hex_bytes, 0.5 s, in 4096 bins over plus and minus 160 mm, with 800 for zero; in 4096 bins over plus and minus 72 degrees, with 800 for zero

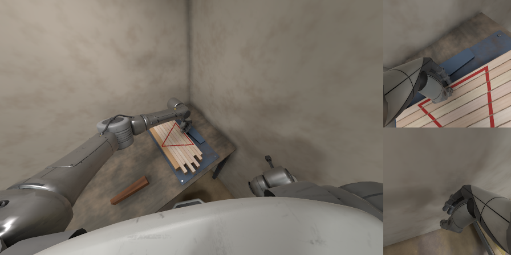R 423 678 148, 1 99 11, 100 -1 -5, 23, tips 15 31 134, 25 70 135, 7 70 135, -11 71 131. L -56 741 493, -27 90 -34, -73 -42 -54, 8, tips 18 -43 131, 24 -66 134, 7 -68 134, -12 -68 132. Base. Head -10 54. Camera 805, 0 81 58, 100 0 0

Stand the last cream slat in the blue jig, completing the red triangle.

7FE8007FF800800800C6D8008008008008008008008008008008008007FD82580B800800800C327E78D58408127918238027C381A8007BA7FB800800800800800
